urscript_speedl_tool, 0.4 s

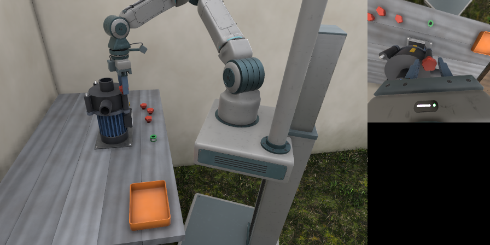R -225 378 859, 0 100 0, 44 0 -90, 47. Base. Camera 1401, 1 52 85, 100 -2 0

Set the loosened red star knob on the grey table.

speedl(in_tool([-0.006, 0.000, -0.005, 0.00, -0.01, 1.80]), a=5)
rq_move(145)
set_base([0.000, 0.000, 0.000])
